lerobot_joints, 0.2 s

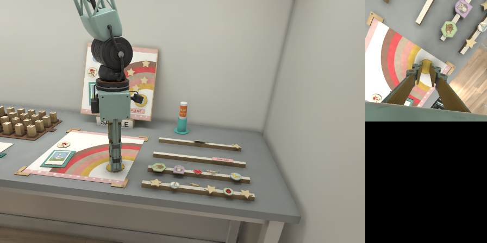R joints 47 38 123 0 19 19, 458 -465 28, 0 0 -100, -92 -40 0, 26. Torso joints 121. Camera -198 -687 464, 92 3 -39, 6 -99 8
{"j1.pos": 47.3, "j2.pos": 37.8, "j3.pos": 122.8, "j4.pos": 0.0, "j5.pos": 19.4, "j6.pos": 19.4, "grip.pos": 15, "t1.pos": 120.9}

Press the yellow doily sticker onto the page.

{"j1.pos": 47.3, "j2.pos": 38.4, "j3.pos": 122.8, "j4.pos": -0.1, "j5.pos": 18.8, "j6.pos": 19.4, "grip.pos": 15, "t1.pos": 120.4}
